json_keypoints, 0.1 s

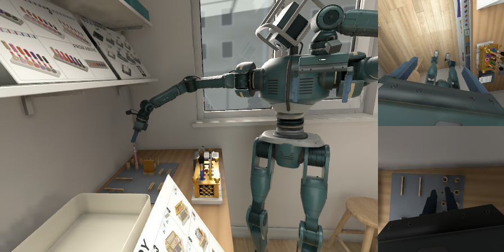R 379 -753 189, 29 -37 -89, -79 -61 0, 21. L 402 112 432, 0 0 -100, 0 -100 0, 110. Base. Camera 1093 108 517, -81 -54 -24, -54 84 -6
{"right": {"points": [344.6, -708.8, 295.4, 395.1, -740.2, 189.2, 362.8, -765.2, 189.1]}, "left": {"points": [401.7, 111.5, 552.0, 401.9, 46.5, 432.0, 401.7, 176.5, 432.0]}, "base": [0.0, 0.0, 0.000]}

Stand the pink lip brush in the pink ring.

{"right": {"points": [345.2, -708.3, 286.8, 395.7, -739.9, 180.7, 363.5, -765.0, 180.7]}, "left": {"points": [401.6, 111.9, 552.0, 401.8, 46.8, 432.0, 401.5, 176.8, 432.0]}, "base": [0.1, -0.2, 0.000]}
